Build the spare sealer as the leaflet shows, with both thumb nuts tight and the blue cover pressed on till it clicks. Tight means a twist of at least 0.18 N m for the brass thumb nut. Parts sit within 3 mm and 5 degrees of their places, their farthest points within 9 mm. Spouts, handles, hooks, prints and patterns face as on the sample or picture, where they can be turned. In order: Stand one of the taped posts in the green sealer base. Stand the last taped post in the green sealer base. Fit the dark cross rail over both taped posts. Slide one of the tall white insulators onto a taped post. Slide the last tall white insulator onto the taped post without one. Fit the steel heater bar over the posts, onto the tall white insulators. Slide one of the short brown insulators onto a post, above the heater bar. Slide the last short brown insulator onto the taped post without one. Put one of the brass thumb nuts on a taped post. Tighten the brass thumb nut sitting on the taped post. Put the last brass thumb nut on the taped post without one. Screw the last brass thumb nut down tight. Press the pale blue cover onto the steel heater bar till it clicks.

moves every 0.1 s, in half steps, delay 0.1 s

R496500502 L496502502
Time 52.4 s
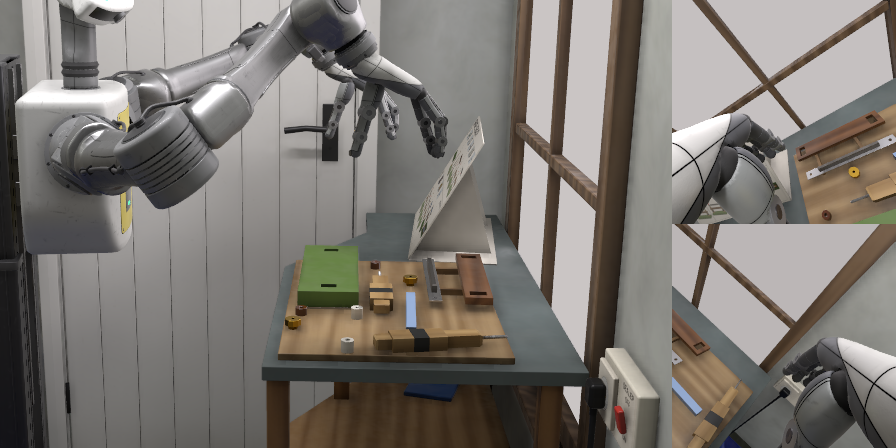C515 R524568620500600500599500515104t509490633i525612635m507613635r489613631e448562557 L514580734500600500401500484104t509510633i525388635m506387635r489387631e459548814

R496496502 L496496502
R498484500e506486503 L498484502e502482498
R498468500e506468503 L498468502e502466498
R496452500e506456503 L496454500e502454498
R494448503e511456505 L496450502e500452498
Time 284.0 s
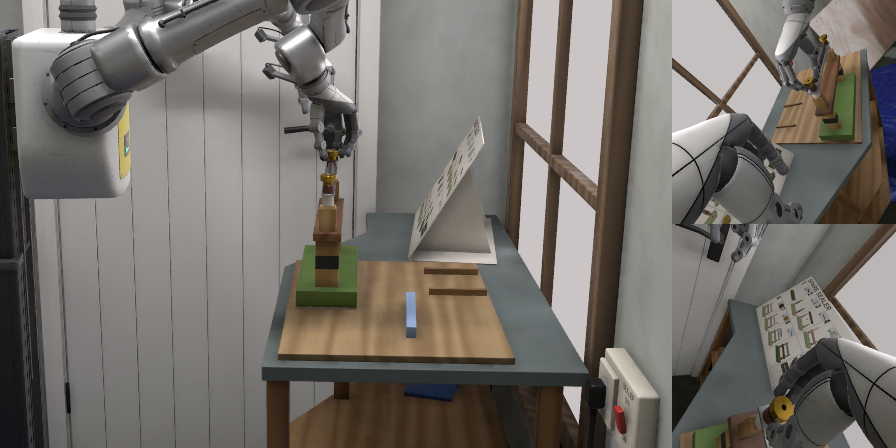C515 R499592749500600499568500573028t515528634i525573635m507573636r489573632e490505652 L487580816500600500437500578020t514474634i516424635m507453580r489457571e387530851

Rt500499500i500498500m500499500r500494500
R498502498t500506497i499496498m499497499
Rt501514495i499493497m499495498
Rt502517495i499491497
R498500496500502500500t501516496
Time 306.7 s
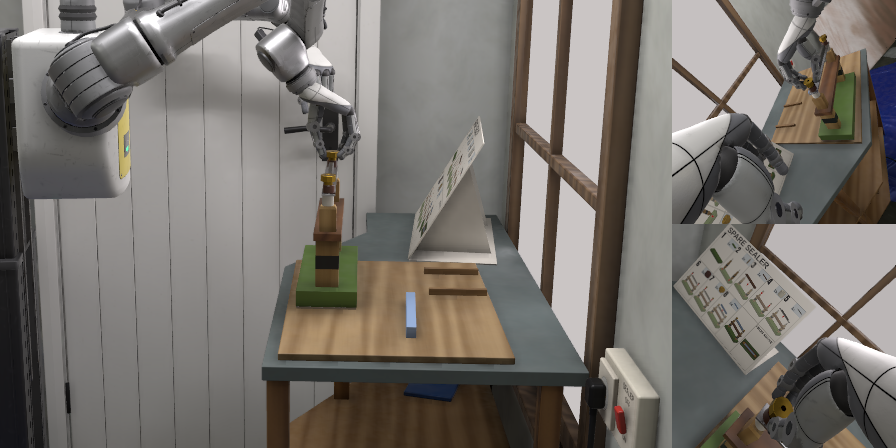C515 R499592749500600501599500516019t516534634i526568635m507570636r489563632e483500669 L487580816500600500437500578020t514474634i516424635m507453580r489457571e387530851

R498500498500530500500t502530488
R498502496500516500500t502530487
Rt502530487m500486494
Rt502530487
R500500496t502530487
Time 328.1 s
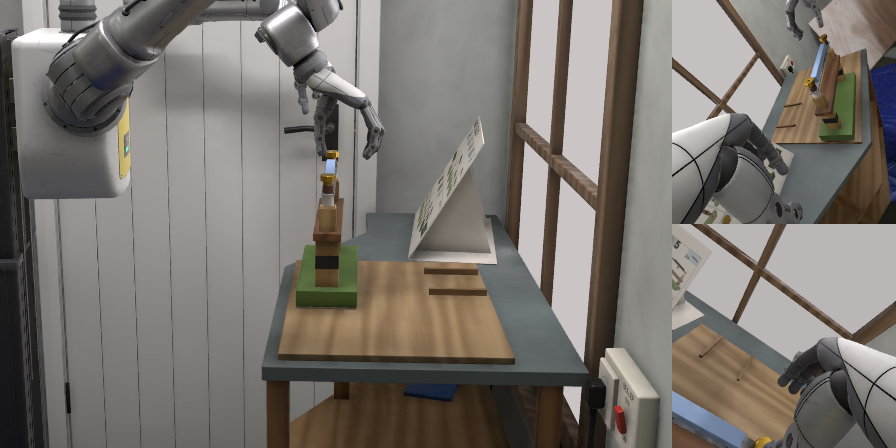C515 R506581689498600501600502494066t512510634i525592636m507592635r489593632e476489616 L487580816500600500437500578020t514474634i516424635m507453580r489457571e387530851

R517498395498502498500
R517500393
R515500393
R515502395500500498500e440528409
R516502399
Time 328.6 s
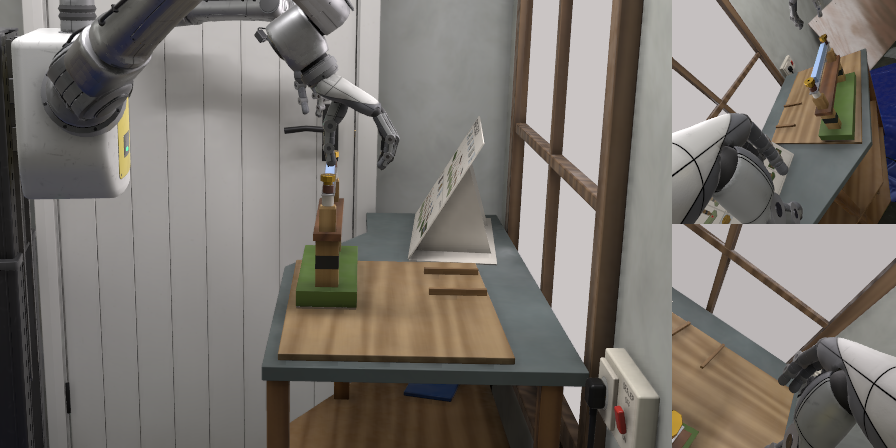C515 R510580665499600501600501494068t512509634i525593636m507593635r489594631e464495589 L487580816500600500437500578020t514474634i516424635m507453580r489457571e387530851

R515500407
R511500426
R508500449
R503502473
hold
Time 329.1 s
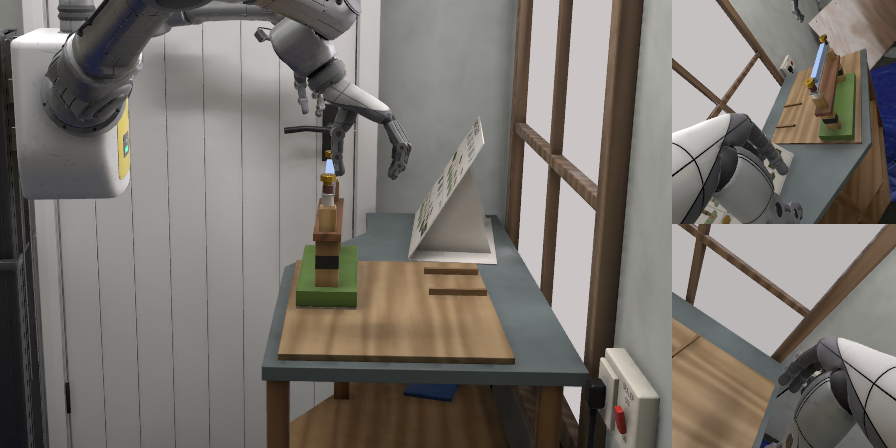C515 R514580644499600501600501494068t512509634i525593636m507593635r489594631e450502572 L487580815500600500437500578020t514474634i516424635m507453580r489457571e387530851

hold
hold
hold
hold
hold
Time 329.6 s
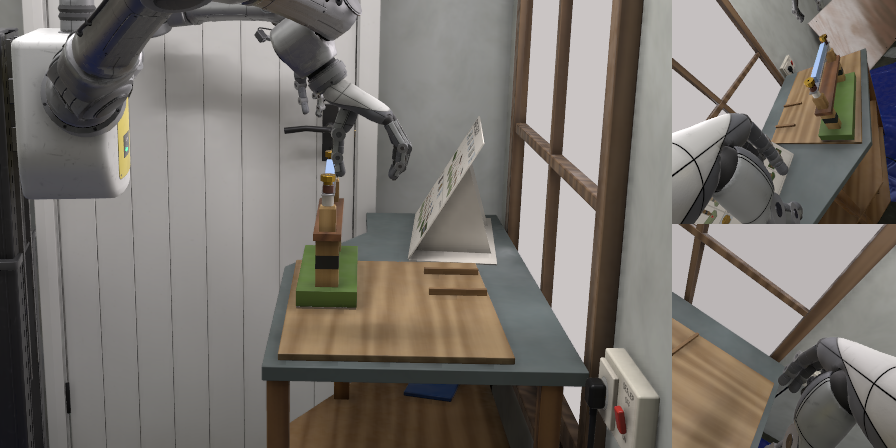C515 R514580643499600501600501494068t512509634i525593636m507593635r489594631e449503571 L487580816500600500437500578020t514474634i516424635m507453580r489457571e388530851

hold
hold
hold
hold
hold
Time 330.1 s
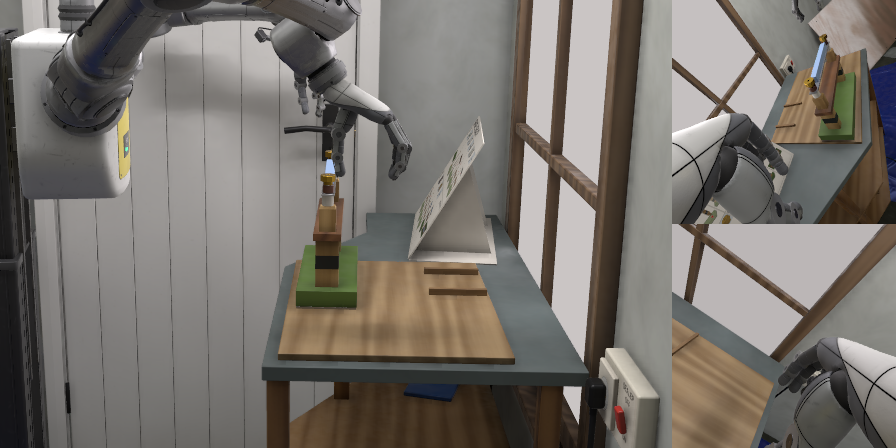C515 R514580643499600501600501494068t512509634i525593636m507593635r489594631e450503571 L487580816500600500437500578020t514474634i516424635m507453580r489457571e388530851

done
